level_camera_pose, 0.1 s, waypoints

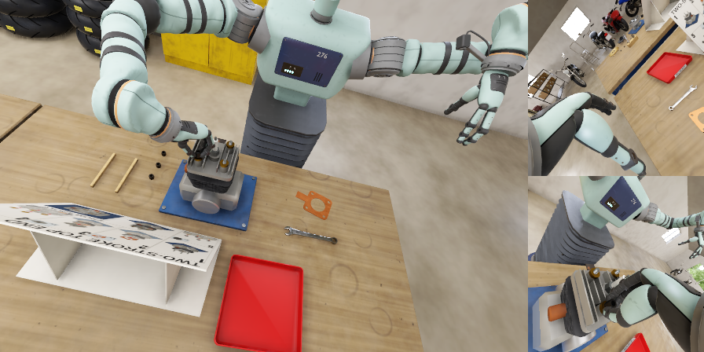R -67 438 367, 8 100 4, 89 -9 45, 7, tips 13 29 104, 20 49 106, 5 48 105. L 500 268 408, 0 100 0, 15 0 99, 81, tips 13 10 103, 18 -89 104, 3 -90 105. Base. Camera 665, 17 79 59, 98 -20 0
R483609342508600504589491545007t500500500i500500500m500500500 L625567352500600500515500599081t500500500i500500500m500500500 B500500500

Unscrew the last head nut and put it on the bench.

R484609342502600507525493597000t500508498i499492497m500496498 B500499500
